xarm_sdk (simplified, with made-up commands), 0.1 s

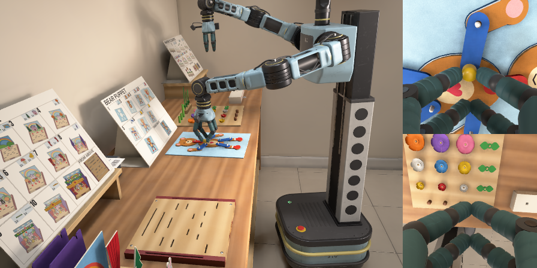R 540 -226 1125, -3 0 -100, -9 -100 0, 0, tips 19 -5 130, 19 8 130, -19 7 130, -19 -7 130. L 582 213 817, -1 -3 -100, 93 -38 0, 11, tips 19 13 131, 19 -14 131, -19 -6 130, -19 7 131. Base. Camera 549 1512 1343, 4 -93 -37, -100 -1 -7
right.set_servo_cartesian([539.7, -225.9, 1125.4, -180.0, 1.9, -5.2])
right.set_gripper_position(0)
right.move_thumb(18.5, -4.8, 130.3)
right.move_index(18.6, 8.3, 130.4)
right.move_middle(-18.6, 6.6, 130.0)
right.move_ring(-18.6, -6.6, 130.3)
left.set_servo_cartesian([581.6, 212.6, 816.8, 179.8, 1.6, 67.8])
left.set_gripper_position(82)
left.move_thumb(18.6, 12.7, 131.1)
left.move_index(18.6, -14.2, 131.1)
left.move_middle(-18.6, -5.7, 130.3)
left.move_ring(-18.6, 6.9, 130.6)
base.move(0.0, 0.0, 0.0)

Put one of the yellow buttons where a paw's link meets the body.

right.set_servo_cartesian([539.8, -226.0, 1125.3, -180.0, 1.9, -5.2])
right.move_thumb(18.5, -3.4, 129.8)
right.move_index(18.6, 5.0, 129.4)
right.move_middle(-18.6, 3.3, 128.6)
right.move_ring(-18.6, -3.4, 129.0)
left.set_servo_cartesian([581.5, 212.2, 811.0, 179.8, 1.6, 67.7])
left.set_gripper_position(0)
left.move_thumb(18.6, 8.6, 129.5)
left.move_index(18.6, -6.6, 128.3)
left.move_middle(-18.6, -1.7, 128.5)
left.move_ring(-18.6, 2.8, 128.8)
